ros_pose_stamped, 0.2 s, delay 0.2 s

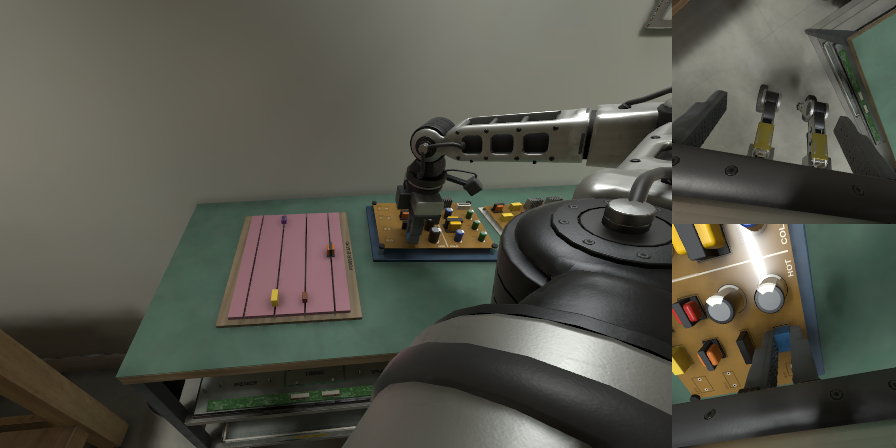R 265 -520 866, 0 0 -100, -64 76 0, 14. L 388 113 1022, 0 0 -100, 0 -100 0, 110. Base. Head -50 40. Camera 95 -66 1274, 49 -59 -64, -77 -64 0
right_pose: {position: {x: 0.2653, y: -0.5202, z: 0.8658}, orientation: {x: -0.343, y: 0.939, z: -0.001, w: 0.000}}
right_gripper: {position: 0.0136}
left_pose: {position: {x: 0.3880, y: 0.1129, z: 1.0220}, orientation: {x: -1.000, y: -0.001, z: 0.000, w: 0.000}}
left_gripper: {position: 0.1100}
base: {forward: 0.0000, left: 0.0000, turn_left: 0.000}
head: {pan: -0.875, tilt: 0.691}

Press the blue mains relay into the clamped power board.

right_pose: {position: {x: 0.2654, y: -0.5202, z: 0.8688}, orientation: {x: -0.343, y: 0.939, z: 0.000, w: 0.000}}
right_gripper: {position: 0.0286}
left_pose: {position: {x: 0.3879, y: 0.1132, z: 1.0221}, orientation: {x: -1.000, y: -0.001, z: 0.000, w: 0.000}}
